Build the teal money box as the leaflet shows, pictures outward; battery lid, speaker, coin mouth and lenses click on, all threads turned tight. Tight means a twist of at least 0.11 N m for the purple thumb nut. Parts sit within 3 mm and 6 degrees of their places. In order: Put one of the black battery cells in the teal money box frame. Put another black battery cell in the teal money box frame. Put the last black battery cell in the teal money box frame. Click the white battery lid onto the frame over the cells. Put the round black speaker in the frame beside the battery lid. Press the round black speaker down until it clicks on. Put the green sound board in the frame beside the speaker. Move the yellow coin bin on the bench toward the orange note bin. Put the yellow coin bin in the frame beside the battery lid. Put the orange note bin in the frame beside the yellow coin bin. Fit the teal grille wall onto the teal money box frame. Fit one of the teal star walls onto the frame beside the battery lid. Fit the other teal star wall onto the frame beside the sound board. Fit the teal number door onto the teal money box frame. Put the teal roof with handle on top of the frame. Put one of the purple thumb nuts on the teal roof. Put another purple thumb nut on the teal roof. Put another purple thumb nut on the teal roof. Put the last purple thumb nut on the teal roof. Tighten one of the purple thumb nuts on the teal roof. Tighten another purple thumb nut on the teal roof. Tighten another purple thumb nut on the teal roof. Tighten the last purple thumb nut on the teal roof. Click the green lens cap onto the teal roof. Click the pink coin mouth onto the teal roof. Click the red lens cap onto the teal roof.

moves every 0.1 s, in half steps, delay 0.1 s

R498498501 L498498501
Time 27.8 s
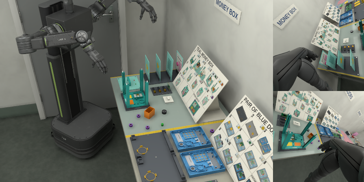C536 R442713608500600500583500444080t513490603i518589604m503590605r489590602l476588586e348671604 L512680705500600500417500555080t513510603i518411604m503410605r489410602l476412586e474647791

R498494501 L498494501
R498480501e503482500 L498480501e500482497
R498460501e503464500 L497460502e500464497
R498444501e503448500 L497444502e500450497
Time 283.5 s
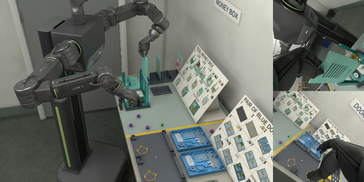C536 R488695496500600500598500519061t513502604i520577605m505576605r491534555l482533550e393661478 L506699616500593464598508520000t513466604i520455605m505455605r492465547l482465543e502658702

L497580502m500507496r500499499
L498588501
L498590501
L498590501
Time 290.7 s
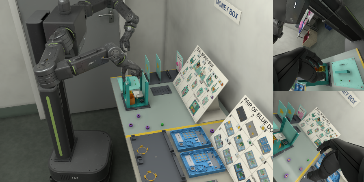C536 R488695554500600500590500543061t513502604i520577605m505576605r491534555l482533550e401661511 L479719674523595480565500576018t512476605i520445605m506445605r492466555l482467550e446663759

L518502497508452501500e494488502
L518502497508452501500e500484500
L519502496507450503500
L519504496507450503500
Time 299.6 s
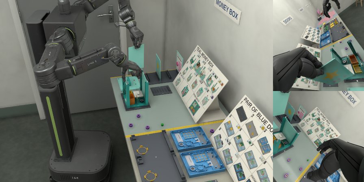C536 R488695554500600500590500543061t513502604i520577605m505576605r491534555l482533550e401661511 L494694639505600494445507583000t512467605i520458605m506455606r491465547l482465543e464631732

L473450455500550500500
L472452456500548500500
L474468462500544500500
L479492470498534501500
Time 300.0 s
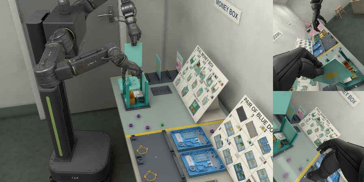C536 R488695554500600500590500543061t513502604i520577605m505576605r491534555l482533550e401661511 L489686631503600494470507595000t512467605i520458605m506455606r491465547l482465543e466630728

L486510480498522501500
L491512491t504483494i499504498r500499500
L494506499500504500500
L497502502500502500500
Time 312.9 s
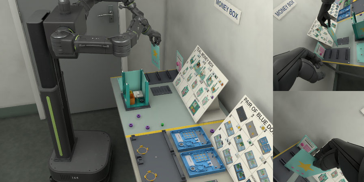C536 R522699656509599504591490539000t512532605i519542605m505543605r492535547l482535543e475661572 L497694718500600500415500552015t513475604i520447606m505447605r492466556l482467550e415661770

R447432386500458503500
R450434391498456501500
R453438398498452501500
R458442405498450501500
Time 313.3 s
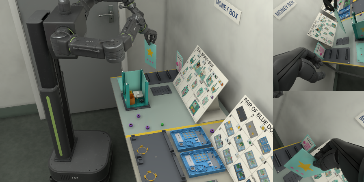C536 R514689638508600505579491560000t512532605i519542605m505543605r492535547l482535543e466657551 L497694718500600500415500552015t513475604i520447606m505447605r492466556l482467550e415662770

R461448413500450503500t503515494i499496498r499501500
R463452419500448503500
R466454424500448503500
R470456429498448501500
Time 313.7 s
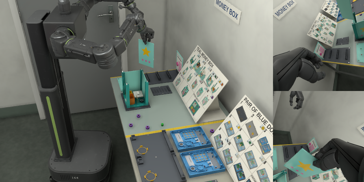C536 R508680625505600506559492581000t512532604i519542605m505543605r491536547l482535543e458657539 L497694718500600500415500552015t513475604i520447606m505447605r492466556l482467550e415662770

R470460433500450500500
R471462435500450500500e473500472
R471464437501448502500e477494477
R472468439498448501500e475480478
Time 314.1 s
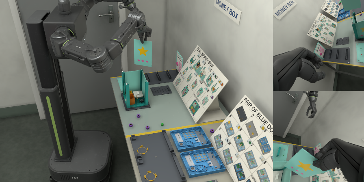C536 R503674614503600507533492594000t512532604i519542605m505543605r491536547l482535543e453657533 L497694718500600500415500552015t513475604i520447606m505447605r492466556l482467550e415662770

R472472439498448501500e479474483
R474482438498450501500e476470483
R474496438501450502500e476476483
R475514440501450502500e477478484
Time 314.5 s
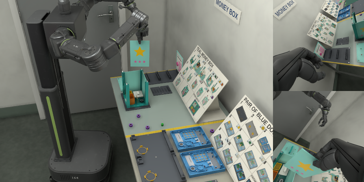C536 R499671604501600507505493600000t512532604i519542605m505543605r491536547l482535543e448653530 L497694718500600500415500552015t513475604i520447606m505447605r492466556l482467550e415662770

R477538446500454500500e481488487
R480566458500464500500e480496485
R485580471498476501500e488508489
R490580482498486501500e491514491
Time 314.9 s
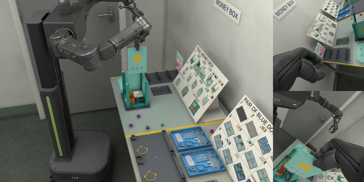C536 R495680596499600507482493598000t512532604i519542605m505543605r491536547l482535543e445651527 L497694718500600500415500552015t513475604i520447606m505447605r492466556l482467550e415662770

R494560492 L497498500
R497536495
R497514500
Ri499496498m500494496
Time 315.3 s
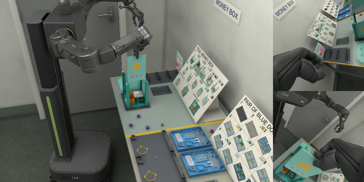C536 R495688595499600507479493598000t512532604i519542605m505543605r491536547l482535543e444653526 L497694718500600500415500552015t513475604i520447606m505447605r492466556l482467550e415662770

hold
hold
hold
hold
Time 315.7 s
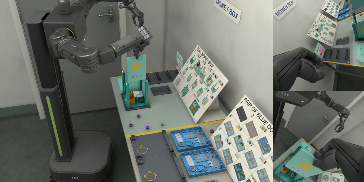C536 R495688595499600507479493598000t512532604i519542605m505543604r491536547l482535543e444654526 L497694718500600500415500552015t513475604i520447606m505447605r492466556l482467550e415662770

R498498501
hold
hold
hold
R497500500500506500500
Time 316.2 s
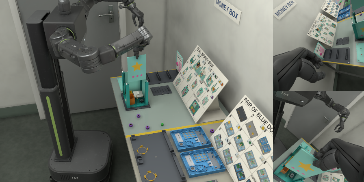C536 R495688596499600507479493598000t512532604i519542605m505543604r491536547l482535543e445653527 L497694718500600500415500552015t513475604i520447606m505447605r492466556l482467550e415662770

R497502500498512501500
R497504500497514502500
R497502500496512501500
hold
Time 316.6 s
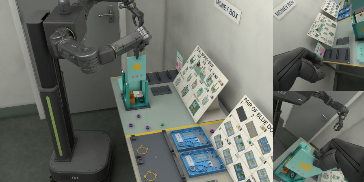C536 R495688596498600506485494599000t512532604i519542605m505543604r491536547l482535543e444653526 L497694718500600500415500552015t513475604i520447606m505447605r492466556l482467550e415662770

R496500498498504501500
hold
hold
hold
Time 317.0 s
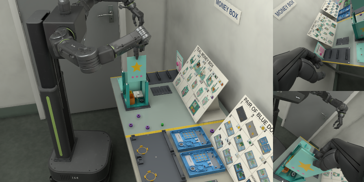C536 R495689596498600505488495599000t512532604i519542605m505543604r491536547l482535543e444653526 L497694718500600500415500552015t513475604i520447606m505447605r492466556l482467550e415662770

R497504500
R497510500
R497516500t504516494i499497498m500494497
R497518500
R497516500
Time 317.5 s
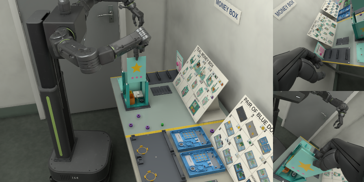C536 R495691596497600505488495599000t513532604i519542605m506543604r491536547l482535543e444654526 L497694718500600500415500552015t513475604i520447606m505447605r492466556l482467550e415662770

R497514500
R497510500
hold
hold
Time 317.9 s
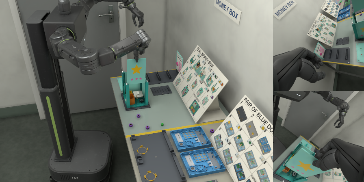C536 R495693596498600505488495599000t513532604i519542605m506543604r491536547l482535543e444655526 L497694718500600500415500552015t513475604i520447606m505447605r492466556l482467550e415662770

R496494498
R496484498
R496476498
R497472500
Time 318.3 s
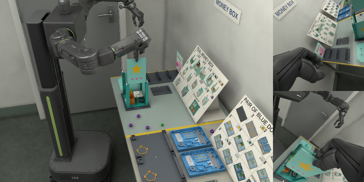C536 R495691596498600505488495599000t513532604i519542605m506543604r491536547l482535543e443654526 L497694718500600500415500552015t513475604i520447606m505447605r492466556l482467550e415662770

R497480500
hold
hold
hold
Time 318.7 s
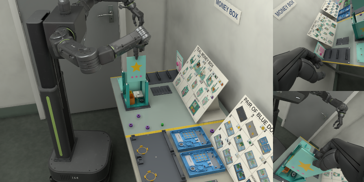C536 R495689596498600505488495599000t513532604i519542605m506543604r491536547l482535543e444654526 L497694718500600500415500552015t513475604i520447606m505447605r492466556l482467550e415662770

hold
R499502498499498498500
R500508497
R499514498
R499516498500498500500e505500504
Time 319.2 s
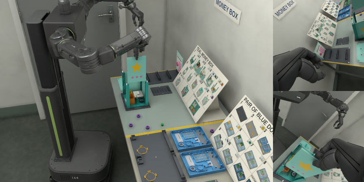C536 R495690595498600504487496599000t513532604i519542605m506543604r491536547l482535543e444654526 L497694718500600500415500552015t513475604i520447606m505447605r492466556l482467550e415662770

R497518500
R497516500
R497512500
hold
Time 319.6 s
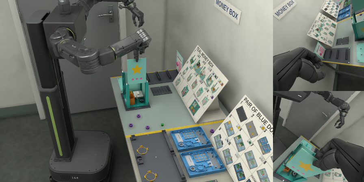C536 R495693596498600504486496599000t513532604i519542605m506543604r491536547l482535543e444654526 L497694718500600500415500552015t513475604i520447606m505447605r492466556l482467550e415662770

hold
hold
Ri500497499m498494497
hold
hold
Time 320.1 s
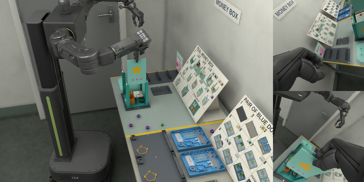C536 R495693595498600504486496599000t513532604i520542606m505543604r491536547l482535543e444655526 L497694718500600500415500552015t513475604i520447606m505447605r492466556l482467550e415662770

R497514500
R497532500
R497550500
R499560498
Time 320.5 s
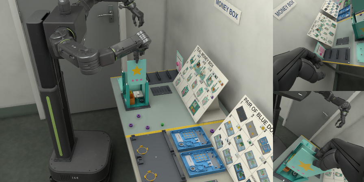C536 R495696596498600504486496599000t513532604i520542606m504543604r491536547l482535543e444656526 L497694718500600500415500552015t513475604i520447606m505447605r492466556l482467550e415662770

R499572498
R497580500e504524502
R497586500
R497590500
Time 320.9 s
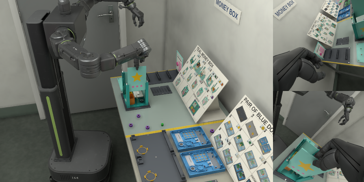C536 R495708596498600504486496599000t513532604i520542606m504543604r491536547l482535543e444661526 L497694718500600500415500552015t513475604i520447606m505447605r492466556l482467550e415662770

R497590500
R497588500
R497574500
R497560500
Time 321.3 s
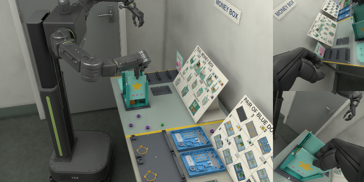C536 R495724596497600504486495599000t513532604i520542606m504543604r491536547l482535543e445667527 L497694718500600500415500552015t513475604i520447606m505447605r492466556l482467550e415662770

R497544500
R496532498e506506505
R497518500e506504505
R497508500e505498504
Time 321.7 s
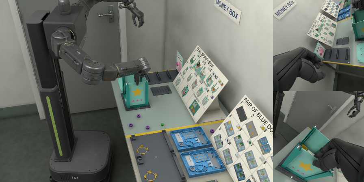C536 R495731595498600504486496599000t513532604i520543606m504543604r491536547l482535543e446669527 L497694718500600500415500552015t513475604i520447606m505447605r492466556l482467550e415662770

R497502500e500500500
hold
hold
hold
Rt501508498i499498500m500497499
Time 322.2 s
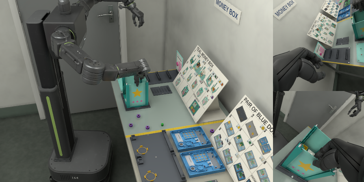C536 R495732595498600504486496599000t513532604i520543606m504543604r491536547l482535543e446669527 L497694718500600500415500552015t513475604i520447606m505447605r492466556l482467550e415662770

Rt499500500i500501500m500499500
Rt500499500m500501500
Rt500498500i500501501m500502500
Rt501498499i500502500m500503499
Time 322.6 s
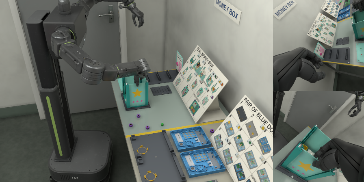C536 R495732596498600504486496599002t512530605i520544606m504545605r491536547l482535543e446669527 L497694718500600500415500552015t513475604i520447606m505447605r492466556l482467550e415662770

Rt501498499i499503500
Rt500494500i499510500m500507500r500498502l500499502
Ri500513501r500499503
Rt500497500m501505501r500498506l501498504
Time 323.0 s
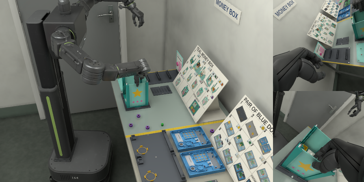C536 R495732596498600504486496599013t513525604i519550607m504551605r491535549l481535544e446669527 L497694718500600500415500552015t513475604i520447606m505447605r492466556l482467550e415662770

Rt500501500i501503499r500500504l500499502
Rt500501500r500500502l501498503
Rr500500502l501499502
R499494498l501499502
R499482498
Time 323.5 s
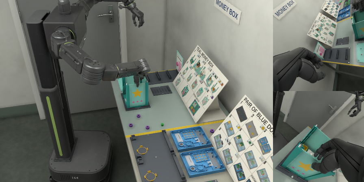C536 R495732596498600504486496599015t513525604i520553606m505553605r491534553l482532548e446669527 L497694718500600500415500552015t513475604i520447606m505447605r492466556l482467550e415662770

R499474498r500500502l500500501
R497470500
R497466500
R497456500l500501501
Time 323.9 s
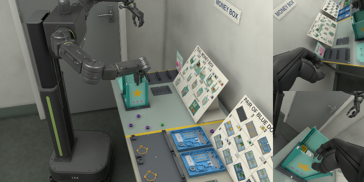C536 R495728595498600504486496599015t513525604i520553606m505553605r491534555l482532549e445667527 L497694718500600500415500552015t513475604i520447606m505447605r492466556l482467550e415662770

R497438500
R497420500
R498408501e498462497 Le501498502
R498404501
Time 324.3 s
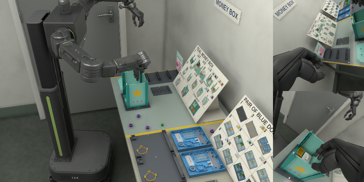C536 R495717595498600504486496599015t513525604i520553606m505553605r491534556l482533550e444663526 L497694718500600500415500552015t513475604i520447606m505447605r492466556l482467550e415662770

R497414500
R499432498
R499452498
hold
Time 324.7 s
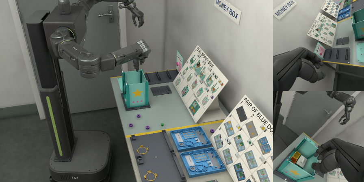C536 R495704596498600504486496599015t513525604i520553606m505553605r491534556l482533550e444659526 L497694718500600500415500552015t513475604i520447606m505447605r492466556l482467550e415662770

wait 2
R497498500
hold
R497500500
R497510500e501506502 L497508500e503508500
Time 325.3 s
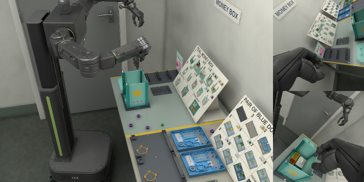C536 R495702596498600504486496599015t513525604i520553606m505553605r491534556l482533550e444658526 L497694718500600500415500552015t513475604i520447606m505447605r492466556l482467550e415662770

R497526500e501524502 L497526500e503526500
R497544500e501542502 L497544500e503542500
R497556500e501554502 L499556498e503552500
R499560498e501558502 L499560498e503556500
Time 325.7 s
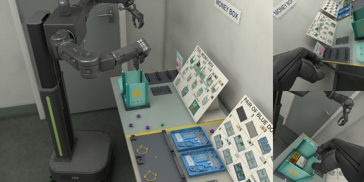C536 R495707596498600504486496599015t513525604i520553606m505553605r491534556l482533550e444664526 L497699718500600500415500552015t513475604i520447606m505447605r492466556l482467550e415668770

R499554498e501556502 L497554500e503556500
R497540500e501546502 L497538500e503544500
R497520500
hold
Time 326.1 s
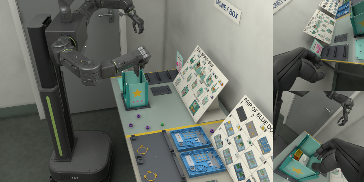C536 R495716596498600504486496599015t513525604i520553606m505553605r491534556l482533550e444671526 L497708718500600500415500552015t513475604i520447606m505447605r492466556l482467550e415676770

hold
hold
R495498486504510499500 L521506488500494500500t500502501i500498500m500498501
R494496470510522500500 L548512474499486498500
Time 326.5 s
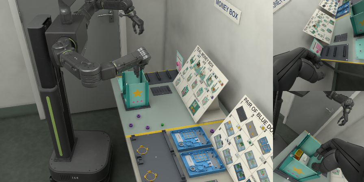C536 R495716595498600505487495599015t513525604i520553606m505553605r491534556l482533550e443672525 L498708718500600500414500552015t513475604i520447606m505447605r492466556l482467550e416675770

R491492455514534500500 L578520458499476498500t500502500m500498500e581446480
R489492446514542500500 L597524447498468497500i500499500e602436468
R488490445514546500500 L608526442499464496500e616432453
R488490445513546498500 L614528440498462494500e623438438
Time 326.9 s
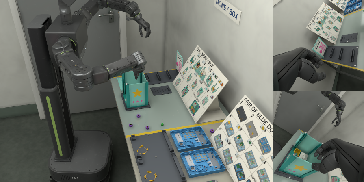C536 R494715588500599513509487599015t513525604i520553606m505553605r491534556l482533550e432673519 L513712710501600499407501537019t513477604i520445606m505445605r492466556l482467550e431666765

R488490445510546498500 L617530440500462493500
R487490443508548497500 L617530440500462493500
R487488443505548497500 L617530440500462493500
R487488443502548499500 L617530438500462493500
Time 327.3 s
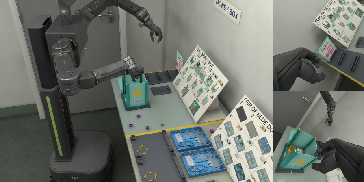C536 R492713578506598517535482592015t513525604i520553606m505553605r491534556l482533550e419675514 L532717700503600500401503517019t513477604i520445606m505445605r492466556l482467550e451659752

R488488445500548500500 L617528438499462491500e608500393
R488488448497548502500 L617528438499462491500e601506383
R488490448495548503500 L615528441500462493500
R488490448493548505500 L609528443500464493500
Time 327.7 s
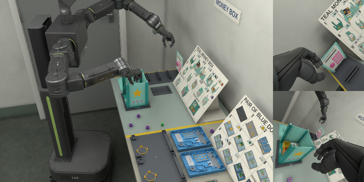C536 R491711569509599514559483579015t513525604i520553606m505553605r491534556l482533550e408675512 L552722690506600500400506495019t513477604i520445606m505445605r492466556l482467550e468659734

R489488449490546507500 L592522453501470494500
R490488451490546510500 L570516464501476494500
R491488452488546511500 L541510479
R491488455488544514500 L519504492
